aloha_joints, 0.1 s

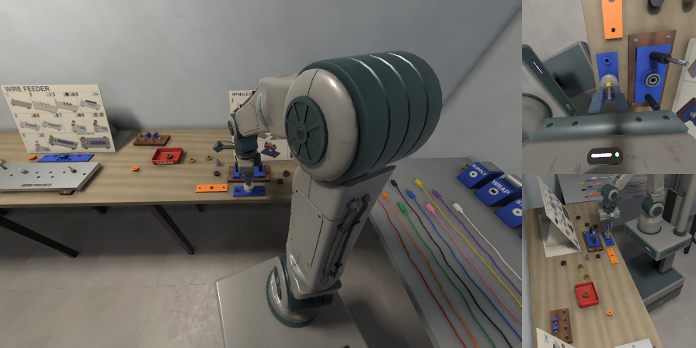R joints 11 2 16 124 -1 54 -67, 412 26 76, 0 0 -100, 95 -31 0, 17. Torso joints 344. Camera -1 123 556, 64 -23 -73, -33 -94 0
[0.197, 0.026, 0.275, 2.170, -0.010, 0.948, -1.170, 0.16, 0.344]

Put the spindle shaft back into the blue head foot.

[0.197, 0.027, 0.275, 2.169, -0.010, 0.948, -1.170, 0.00, 0.344]
